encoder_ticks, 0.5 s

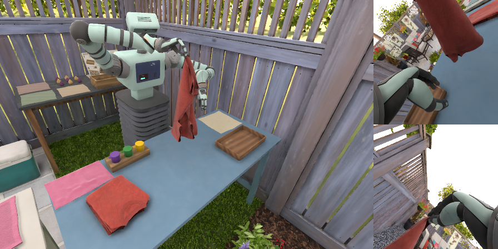R joints 137 69 -104 122 43 -61 123, 527 -65 599, 77 25 -58, 55 18 81, 0, tips 11 33 105, 18 40 105, 3 40 106. L joints 50 60 -43 125 77 -89 71, 454 160 236, 0 -1 -100, -92 40 0, 35, tips 13 -15 104, 18 -63 105, 4 -63 105. Torso joints 288. Base. Camera 1176 -657 775, -61 59 -53, 67 74 4
3608,2828,860,3433,2538,1351,3453,0,11,33,105,18,40,105,3,40,106,2613,2734,1561,3475,2927,1041,2860,35,13,-15,104,18,-63,105,4,-63,105,288,0,0,2048

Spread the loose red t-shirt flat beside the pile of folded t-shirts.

3538,2926,893,3404,2375,1710,3312,0,16,63,90,15,22,95,5,28,99,2646,2775,1604,3435,3047,1089,2687,36,13,-15,104,18,-64,105,3,-63,105,288,0,0,2048
